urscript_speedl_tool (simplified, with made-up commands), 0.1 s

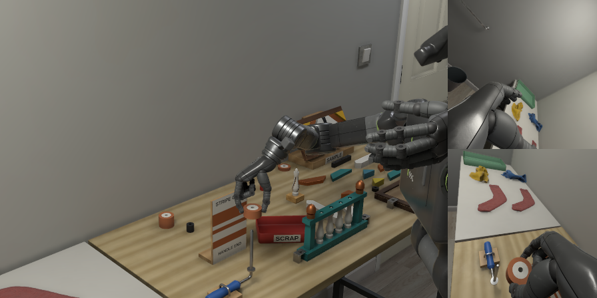R 70 736 1415, 2 94 -34, -100 0 -4, 28, tips 14 16 124, 15 72 125, 6 45 63, -10 43 56, -22 42 51. L 244 316 891, -91 9 41, 39 -19 90, 96, tips 15 12 123, 21 -106 124, 4 -106 125, -13 -107 122, -28 -104 102. Base. Camera 942, 0 37 93, 100 0 0

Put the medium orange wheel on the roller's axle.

right: speedl(in_tool([0.088, 0.014, 0.033, 0.00, 0.00, 0.00]), a=5)
right: rq_move(221)
right: set_thumb([0.000, 0.000, 0.000])
right: set_index([0.000, 0.000, 0.000])
right: set_middle([0.000, 0.000, 0.000])
right: set_ring([0.000, 0.000, 0.000])
right: set_little([0.000, 0.000, 0.000])
left: speedl(in_tool([0.000, 0.000, 0.000, 0.00, 0.00, 0.00]), a=5)
left: rq_move(0)
left: set_thumb([0.000, 0.000, 0.000])
left: set_index([0.000, 0.000, 0.000])
left: set_middle([0.000, 0.000, 0.000])
left: set_ring([0.000, 0.000, 0.000])
left: set_little([0.000, 0.000, 0.000])
set_base([0.000, 0.000, 0.00])
